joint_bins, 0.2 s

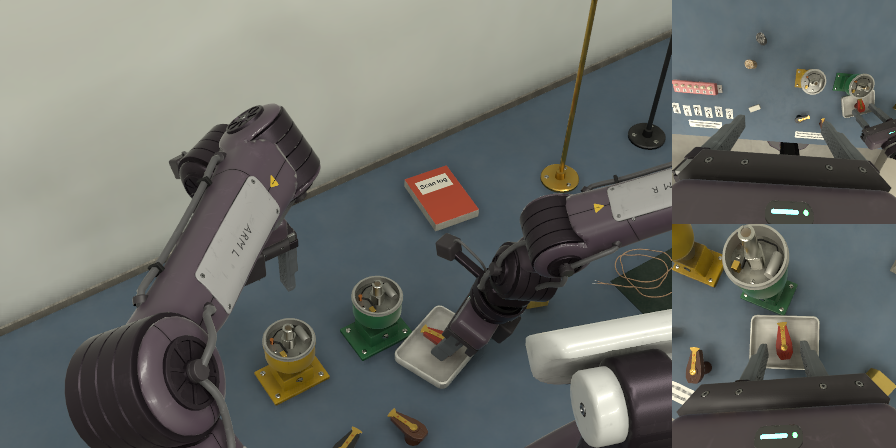R joints -53 129 40 125 -42 -8 128, 473 -180 41, 37 19 -91, 46 -89 0, 46. L joints 143 13 -128 86 -74 52 152, 511 97 267, 0 0 -100, 0 -100 0, 110. Torso joints 628. Camera -183 372 1208, 58 -33 -74, -52 -86 -2

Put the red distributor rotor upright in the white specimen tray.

146 122 132 135 115 141 133 198 128 128 128 128 128 128 128 255 128
